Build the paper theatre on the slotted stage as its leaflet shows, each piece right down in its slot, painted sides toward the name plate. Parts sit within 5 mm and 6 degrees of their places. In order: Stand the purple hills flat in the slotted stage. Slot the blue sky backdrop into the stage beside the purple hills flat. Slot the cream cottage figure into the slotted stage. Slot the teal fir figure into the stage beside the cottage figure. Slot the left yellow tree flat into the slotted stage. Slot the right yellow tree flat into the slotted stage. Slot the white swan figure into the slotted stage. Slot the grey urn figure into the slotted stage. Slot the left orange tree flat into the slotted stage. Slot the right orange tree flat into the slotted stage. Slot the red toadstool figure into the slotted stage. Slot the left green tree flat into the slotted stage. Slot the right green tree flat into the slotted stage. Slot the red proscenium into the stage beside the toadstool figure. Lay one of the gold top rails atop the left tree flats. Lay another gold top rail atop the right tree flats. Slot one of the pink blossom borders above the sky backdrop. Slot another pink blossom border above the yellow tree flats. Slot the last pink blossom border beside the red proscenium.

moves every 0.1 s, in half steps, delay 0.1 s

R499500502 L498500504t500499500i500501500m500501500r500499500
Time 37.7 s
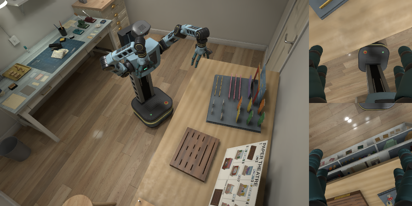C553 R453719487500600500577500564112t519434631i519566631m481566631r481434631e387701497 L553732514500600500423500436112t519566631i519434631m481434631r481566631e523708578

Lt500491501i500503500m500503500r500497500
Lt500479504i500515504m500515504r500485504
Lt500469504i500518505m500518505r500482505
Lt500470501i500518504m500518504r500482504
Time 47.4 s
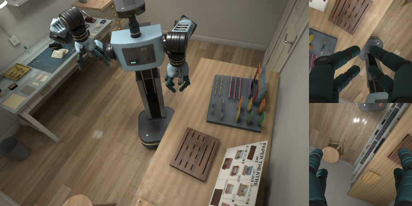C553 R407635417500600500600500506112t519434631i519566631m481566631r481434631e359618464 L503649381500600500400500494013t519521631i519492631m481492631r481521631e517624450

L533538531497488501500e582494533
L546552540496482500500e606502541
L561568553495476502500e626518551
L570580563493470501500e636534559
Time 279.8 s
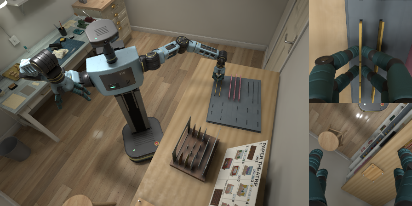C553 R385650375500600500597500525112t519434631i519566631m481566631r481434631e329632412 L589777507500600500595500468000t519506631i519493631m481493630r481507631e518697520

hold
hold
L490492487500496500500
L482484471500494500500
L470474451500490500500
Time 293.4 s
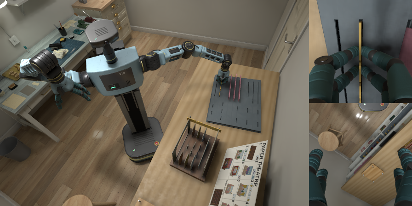C553 R385650375500600500597500525112t519434631i519566631m481566631r481434631e330632412 L597784504500600500594500467000t519506630i519493631m481493630r481507630e527700508

L497482501
L497472501
L496464500
L497462501
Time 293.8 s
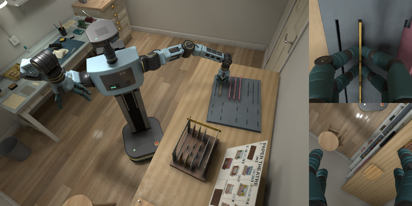C553 R386650375500600500597500525112t519434631i519566631m481566631r481434631e330633412 L598782504500600500594500467000t519506630i519493631m481493630r481507630e526699510

L497470501
L497482501
hold
L497496501
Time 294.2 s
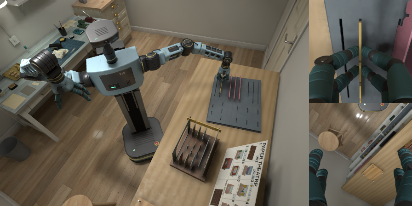C553 R385650375500600500597500525112t519434631i519566631m481566631r481434631e330633412 L598777504500600500594500467000t519506630i519493631m481493630r481507630e525697511

hold
hold
L490490487500498500500
L481482473500496500500
L467472454500492500500
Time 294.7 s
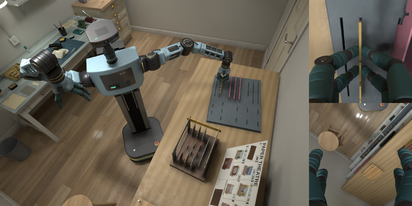C553 R385650375500600500597500525112t519434631i519566631m481566631r481434631e330633412 L597776502500600500595500468000t519506630i519493631m481493630r481507630e525697512

L456462439500490500500e476480533
L445450424498486499500e475480535
L437440410498484499500e476480531
L433432404500480500500e476480527
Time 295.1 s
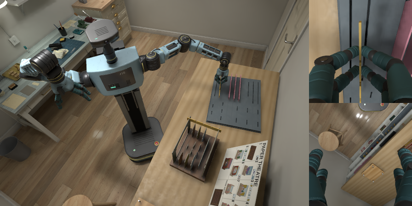C553 R385650375500600500597500525112t519434631i519566631m481566631r481434631e329632412 L590770492501600500596500474000t519506630i519493631m481493630r481507630e522693517

L432426401499478502500
L433420404499476502500
L434418406499474502500
L434416406499472502500
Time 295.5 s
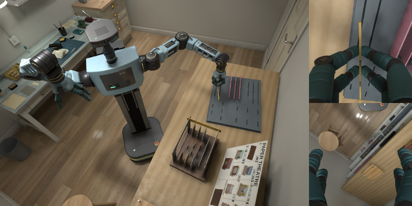C553 R385650375500600500597500525112t519434631i519566631m481566631r481434631e329632412 L580758476501600501599499486000t519506630i519493631m481493630r481507630e518690521

L435416405499470502500e513492490
L434420402499470502500e518500482
L433424399499468502500
L432430397499468502500
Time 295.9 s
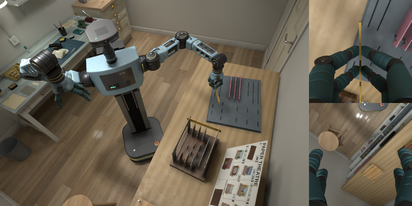C553 R385650375500600500597500525112t519434631i519566631m481566631r481434631e329632412 L569745461501600501600499502000t519506630i519493631m481493630r481507630e519688520

L431438392499468502500
L428446389499466502500
L427452386499466502500
L428458385498466499500
